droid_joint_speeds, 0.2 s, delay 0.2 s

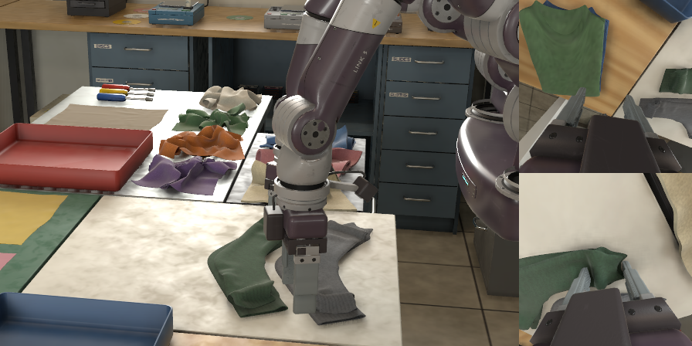R joints -4 53 8 105 20 13 14, 452 -145 816, 4 8 -100, -49 -87 -9, 61. L joints 27 33 3 114 0 29 -12, 393 359 943, 0 0 -100, 26 -96 0, 70. Torso joints 725. Base. Camera 336 1318 1456, 11 -93 -34, -99 -12 2

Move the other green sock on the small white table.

[-0.03, 0.04, -0.03, -0.04, -0.06, 0.04, 0.09, 0.54, 0.00, 0.00, 0.00, 0.00, 0.00, 0.00, 0.00, 0.25, 0.000, 0.000, 0.000, 0.00]
